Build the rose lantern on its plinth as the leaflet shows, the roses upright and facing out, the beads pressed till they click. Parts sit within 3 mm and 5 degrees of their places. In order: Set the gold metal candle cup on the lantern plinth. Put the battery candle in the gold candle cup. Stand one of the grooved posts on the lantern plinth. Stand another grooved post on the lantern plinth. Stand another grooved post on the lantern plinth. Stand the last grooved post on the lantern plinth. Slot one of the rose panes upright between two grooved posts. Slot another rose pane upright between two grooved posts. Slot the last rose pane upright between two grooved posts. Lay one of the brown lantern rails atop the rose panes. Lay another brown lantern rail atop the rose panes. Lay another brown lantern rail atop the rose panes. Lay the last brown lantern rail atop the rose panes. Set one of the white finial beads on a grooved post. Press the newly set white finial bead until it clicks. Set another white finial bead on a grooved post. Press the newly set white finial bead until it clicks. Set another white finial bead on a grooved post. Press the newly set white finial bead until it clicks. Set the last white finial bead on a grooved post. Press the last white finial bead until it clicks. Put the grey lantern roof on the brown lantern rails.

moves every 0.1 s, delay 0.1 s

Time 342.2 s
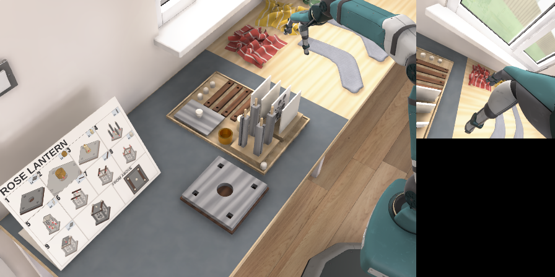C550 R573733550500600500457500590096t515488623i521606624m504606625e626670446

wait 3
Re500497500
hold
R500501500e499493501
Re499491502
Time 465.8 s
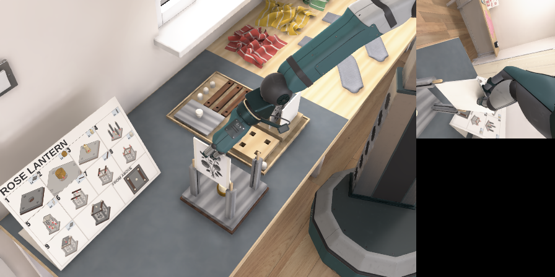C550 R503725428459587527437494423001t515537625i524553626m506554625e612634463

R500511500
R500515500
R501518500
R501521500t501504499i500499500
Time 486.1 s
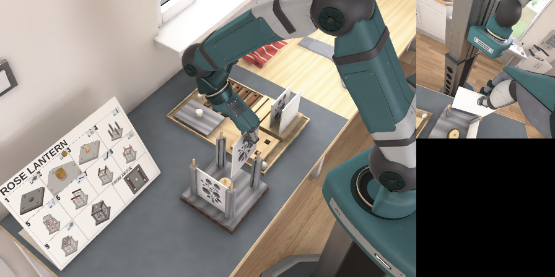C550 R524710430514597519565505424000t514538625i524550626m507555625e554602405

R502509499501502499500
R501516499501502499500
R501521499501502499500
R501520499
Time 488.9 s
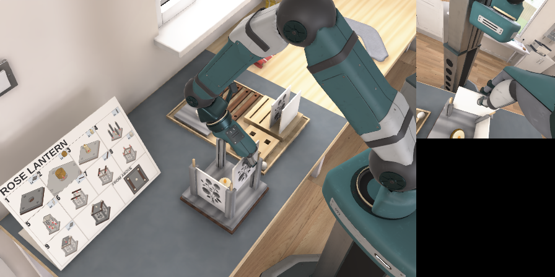C550 R525736430517596520563505423000t514538625i524551626m507555625e541614412

R501525500
R501525500
R500525500
R500525500
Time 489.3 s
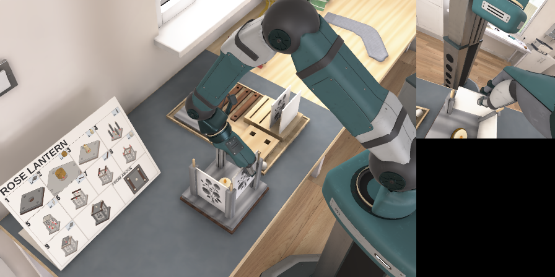C550 R526747430517596520563505423000t514538625i524551626m507555625e536620415

R500523500
R500521500
R500517499
R500512499
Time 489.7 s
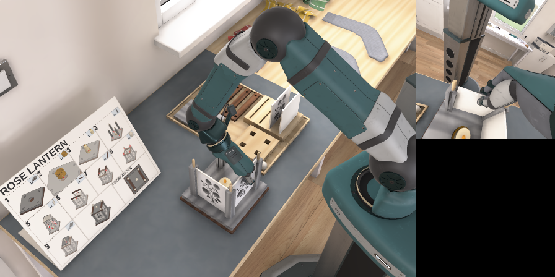C550 R525756430517596520563505423000t514538625i524551626m507555625e532627418

R500508500
R500505500
R500503500
hold
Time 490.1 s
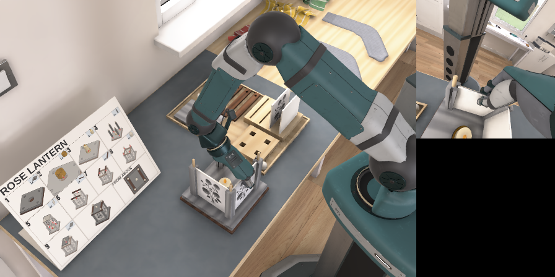C550 R525758430517596521563505423000t515538625i524551626m507555625e531629418

R500501500
hold
Rt501506499i500502501
Rt500502500i500501500m500499500
Rt500499500m500501500
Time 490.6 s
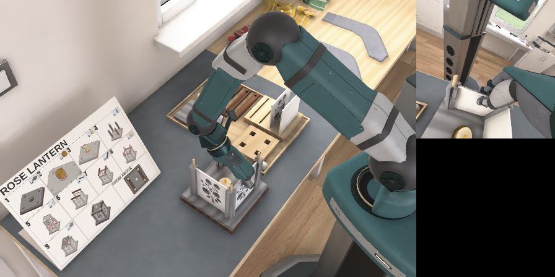C550 R525758430517596521563506423002t515538626i524552626m507556625e531629418

Rt500496500i500502500m500503500
Rt500495499i500504500m500505499
Rt500493499i500513501m500508500
Rt500497499i500510500m500503500
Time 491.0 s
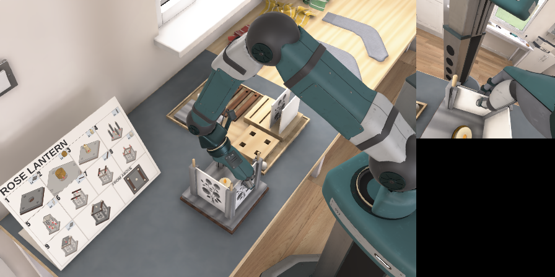C550 R525758430517596521563505423012t515532625i524557626m507561625e531629418

Ri500505499
Rt500501500
hold
Rt500501500i500499500
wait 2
R500493500
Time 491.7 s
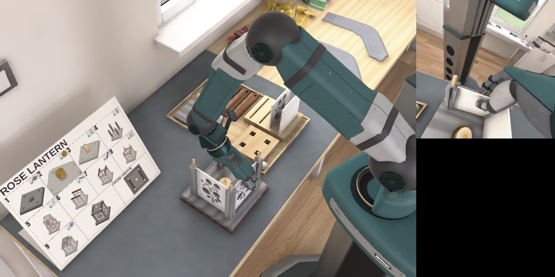C550 R525758430517596521563505423015t515532625i524561625m507561625e531629418

R500485501500501500500
R502474504503504501500
R504466508505508502500t500499500i500502500m500502500
R506468512507511503500
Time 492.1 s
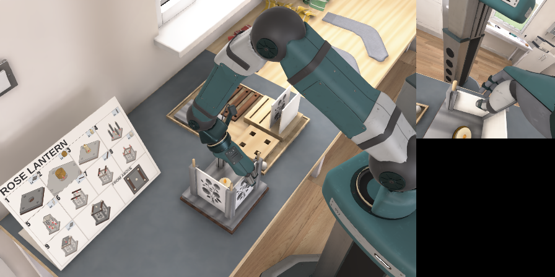C550 R526751431517596523560508420014t515532625i524561625m507561625e537620417

R507478516509514503500
R507487517510516504500
R507492517510516504500
R507496517510516504500
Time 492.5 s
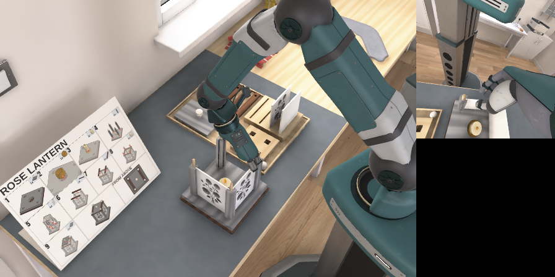C550 R529742438517593531542522412017t515531625i524563625m507563625e545613417

R507498517510517504500
R507499517509517504500
R507500517509516504500
R507501517509516504500
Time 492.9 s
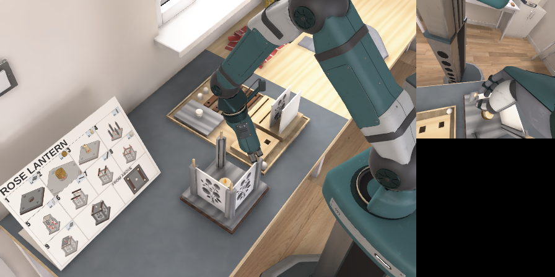C550 R532741446520590540518536409017t515531625i524563625m507563625e550610420

R506500517509516504500
R506500517509516504500
R507500517509517505500
R507500518509517505500
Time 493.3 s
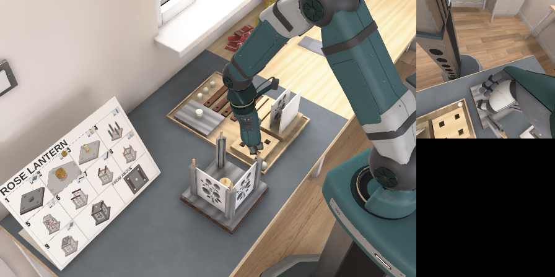C550 R535741454525586545494548412017t515531625i524563625m507563625e555609422

R507500518508516505500
R506500517508516505500
R506500517508517505500
R507500518508517505500
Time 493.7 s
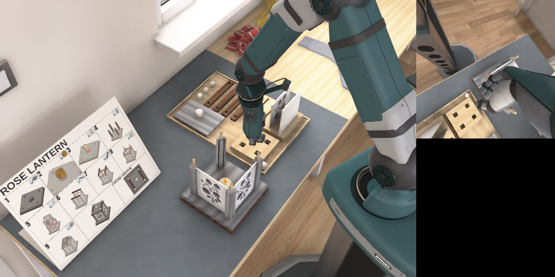C550 R538741461530582549470557423017t515531625i524563625m507563625e559608423

R507500519508517505500
R507500519508517506500
R507500518508516506500
R508500518507516506500
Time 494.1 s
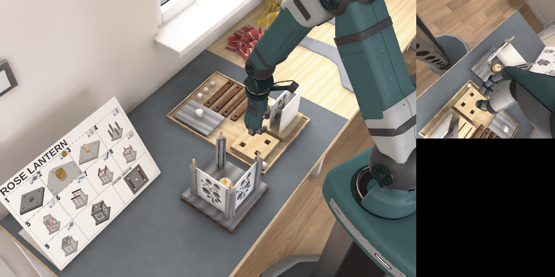C550 R541741469536579549448561440017t515531625i524563625m507563625e563607425

R508500519507516506500
R507500520507517507500
R507500520507517507500
R508500520508516507500
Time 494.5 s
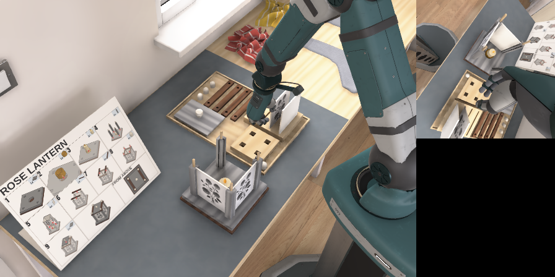C550 R544741477541578548430560461017t515531625i524563625m507563625e566607428

R508500520508516507500
R508500519507516507500
R508500519507516508500
R509500520507516508500
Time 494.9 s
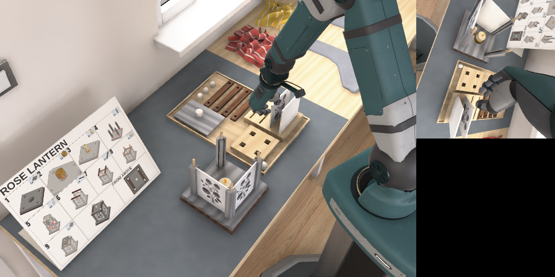C550 R548741486544578545418555485017t515531625i524563625m507563625e569608430

R509500520507516508500
R509500520507515509500
R509499521508515509500
R509499521508515509500
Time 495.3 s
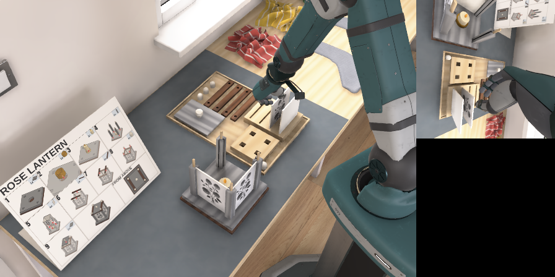C550 R551741494544579543411544510017t515531625i524563625m507563625e571609433

R509500521507515510500
R509500520507515510500
R509500521508514510500
R509502521508514510500
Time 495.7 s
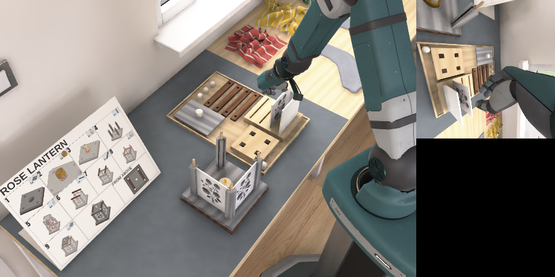C550 R555741503542581541411529534017t515531625i524563625m507563625e574611436

R510505520507514511500
R509509519507513510500
R508512517507511509500
R507519514506509508500
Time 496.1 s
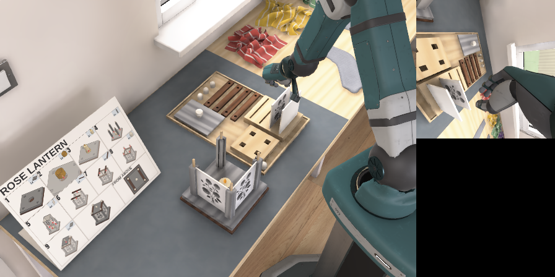C550 R558744511538583541416512553017t515531625i524563625m507563625e575616442

R506525511505507507500
R504524507503504504500
R501518503
R500510500
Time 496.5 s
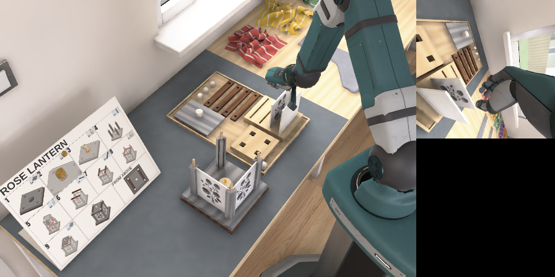C550 R560753516535583543421502561017t515531625i524563625m507563625e575624449

hold
hold
hold
R500502500
R500506500
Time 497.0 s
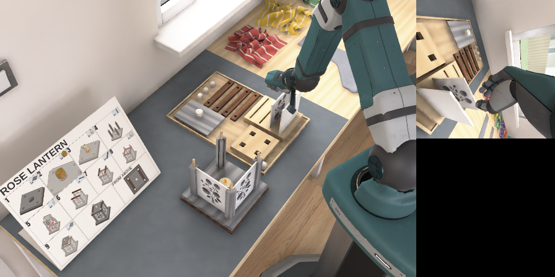C550 R560755515535583543420502560017t515531625i524563625m507563625e574625450

R500512500
R500516500
R500517499
R500515499t500506500i500495500m500495500
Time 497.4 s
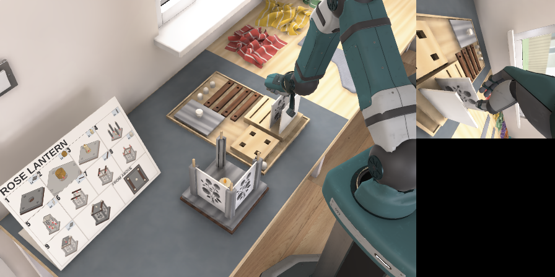C550 R560760515535583543420502560017t515531625i524563625m507563625e574630452

R500511499
R500508500t500506500i500495500m500495500
Rt500505500i500494500m500495500
Rt500505500i500495500m500495500
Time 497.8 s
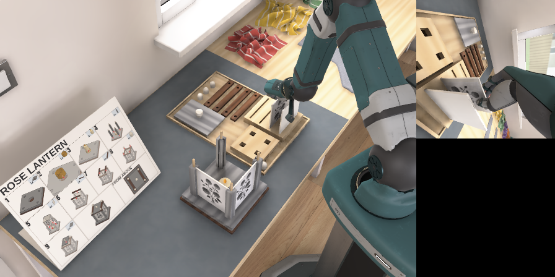C550 R560765515535583543420502560006t515537625i524558626m507558625e573633454

Rt500505500i500494500m500495500
Rt500502500i500498500m500499500
Rt501507498i499497499m499498499
Rt501512496i498495498m499497498
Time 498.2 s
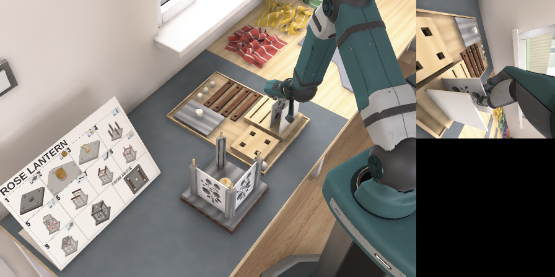C550 R560764515535583543420502560001t515538626i525554626m507555626e573633454

Rt501514495i498494497m499495497
Ri498493497
hold
hold
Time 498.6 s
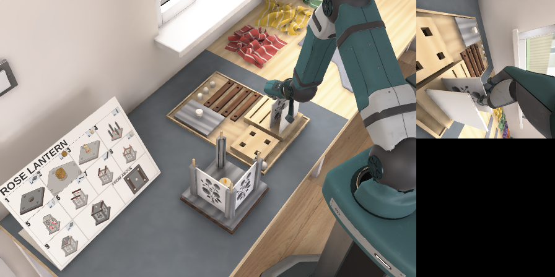C550 R560765515535583543420502560000t515541625i524555626m506555625e573633454

R499493500t501509496i499495498m500496498
R496485499t501508497m500497498
R486475498500497500500t501507498i499496499m500497499
R475468496500495500500t501506498m500498499
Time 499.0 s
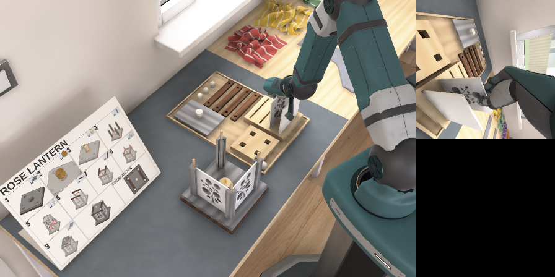C550 R557759515534583544419502559000t515540625i524555626m506555625e573629451

R464466494500493500500t501505498i499497499
R456468493500492501500
R452470492500491501500t500505499
R451470492500491500500
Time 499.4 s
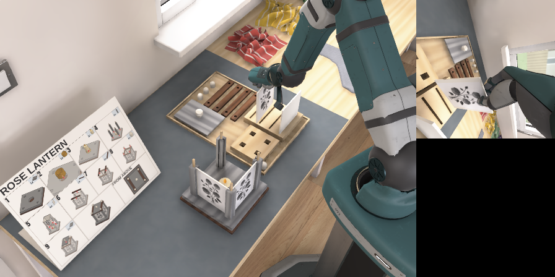C550 R540746512528583547413501550001t515539624i524555626m506555625e567619442

R451470492500490500500
R451471492500491501500
R450471491500491501500t501505498i500498499
R451471492500491501500
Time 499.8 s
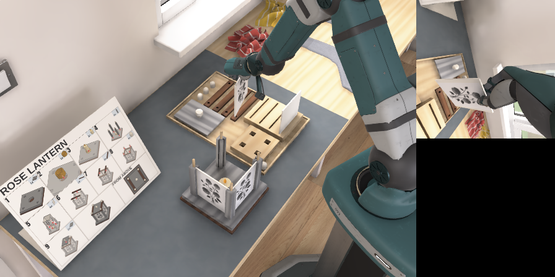C550 R520733509521583551407501538001t515539625i524555626m506555625e562613433

R453472492500492501500
R458476493500493501500t500504499m500498500
R468482494500495501500
R480489496500497501500m500498499
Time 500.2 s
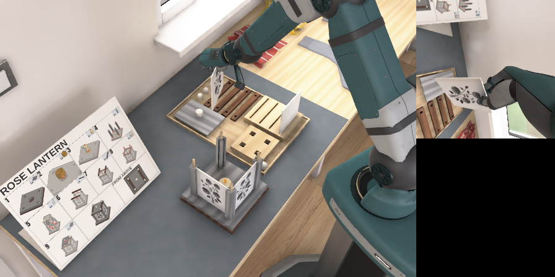C550 R503723506516583553404500528001t515539625i524555626m507555626e559611428

R490494498
R496498498500499500500
hold
hold
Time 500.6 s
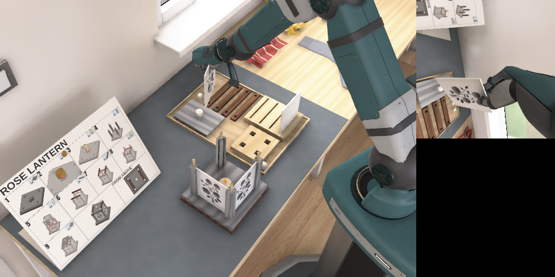C550 R501722506515583553404500527001t515539625i524555626m507555625e558610427

hold
B496500503
B490500508
B482500513
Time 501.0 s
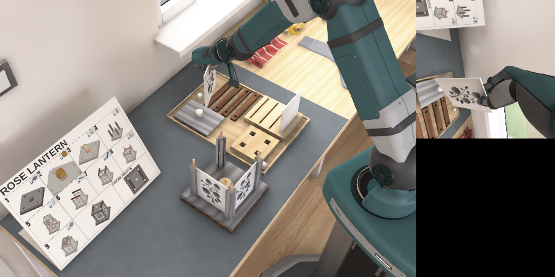C550 R501722505514583553403500526001t515539625i524555626m507555625e559610427

R502499501 B474500519
B466499524
R500499500 B459499530
B453499533
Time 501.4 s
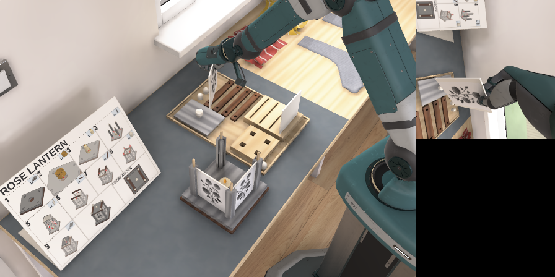C550 R504722506511583554402500520001t515539625i524555626m507555625e568610432

B447498538
B442498543
B437497545
B433497547
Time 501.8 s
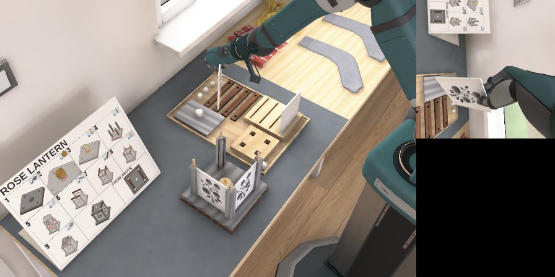C550 R511722506504583555400500508001t515539625i524555626m507555625e582610440

R500500500 B430497550
B428497551
B426496553
B425496554
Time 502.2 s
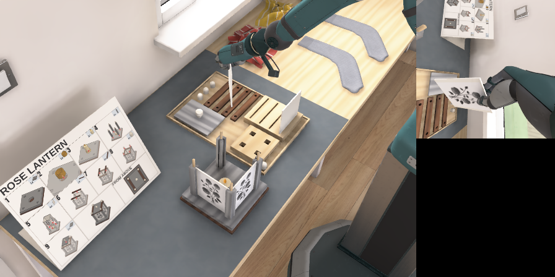C550 R518722508496583555400500492001t515539625i524555626m507555625e599610454

B425496553
R500500500 B426496552
B428496551
B431497549
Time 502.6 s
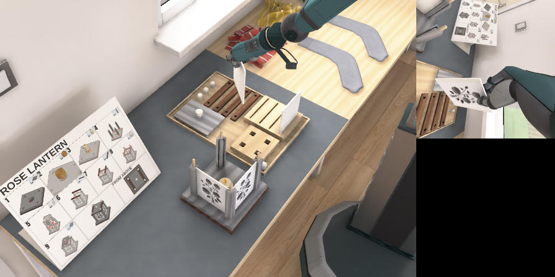C550 R526722512487583554403500477001t515539625i524555626m507555625e614610470

B434497546
B438497544
B443497541
B448498536
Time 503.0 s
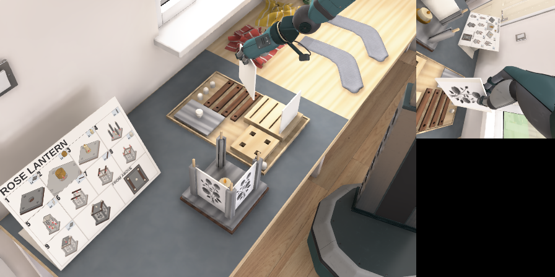C550 R532722515480583551407500464001t515539625i524555626m507555625e624610486

B454498531
B461499527
R500500500 B468499522
B476499517
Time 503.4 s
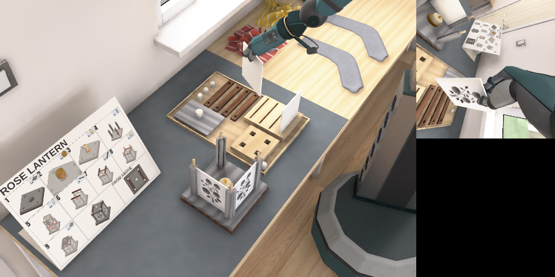C550 R535722519476583550410500457001t515539625i524555626m507555625e630610497

R500500500 B483499512
B491499506
hold
hold
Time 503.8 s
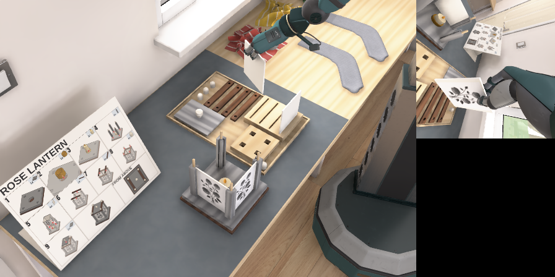C550 R536722521475583549411500455001t515539625i524555626m507555625e631610501

hold
hold
hold
hold
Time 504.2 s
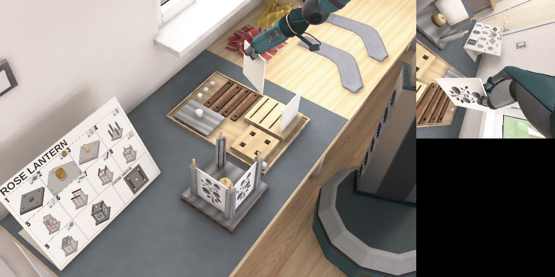C550 R536722520475583549411500455001t515539625i524555626m507555625e631610501

hold
hold
hold
R500494500 B500500500
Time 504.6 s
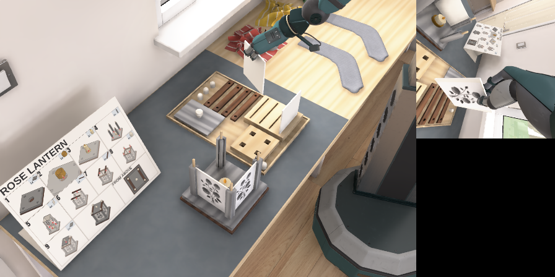C550 R536722520475583549411500455001t515539625i524555626m507555625e631610500

R500486498
R499477491500498500500
R497473480500496500500
R493480465500493500500
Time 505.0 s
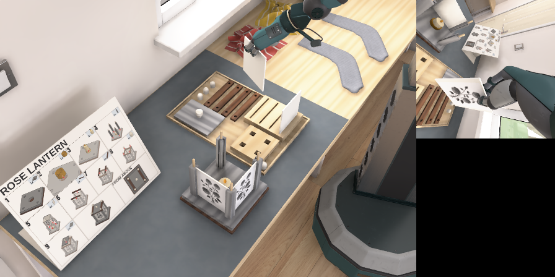C550 R535714516474583549412500452001t515539625i524555626m507555625e636607498

R491492453500491500500
R490500447501490501500
R490501446501489501500
R491500445500490501500
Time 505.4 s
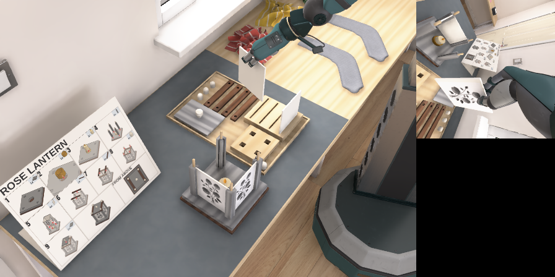C550 R531712496466583545420500441001t515539625i524555626m507555625e635607491

R491499445500490500500
R490500445500490500500
R490500444500490501500
R490500444500490501500
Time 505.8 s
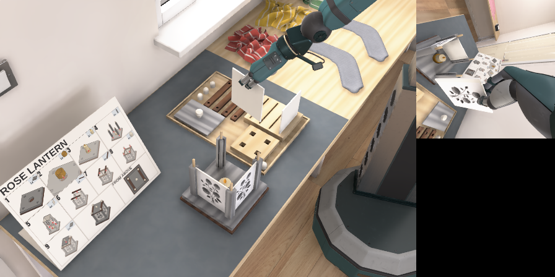C550 R527712473460582540429500430001t515539625i524555626m507555625e633609484

R491501446500491501500
R493509455500493501500
R495517467500495501500
R497520481500497500500
